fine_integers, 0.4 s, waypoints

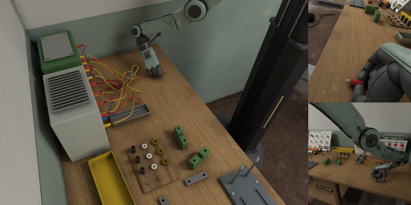R 468 -139 -3, -39 2 -92, 5 100 0, 0, tips 23 41 127, 25 68 129, 8 52 85, -13 49 75. Base. Camera 647 813 827, -10 -66 -74, -99 15 -1
46844,-13941,-319,-725,-27351,-201,0,2295,4086,12747,2482,6752,12880,826,5227,8488,-1350,4863,7506,0,0,0

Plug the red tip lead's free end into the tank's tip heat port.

46916,-13941,12,-786,-27350,-218,0,2299,4810,12491,2517,6188,12687,827,5227,7945,-1350,4978,7014,4,0,-1
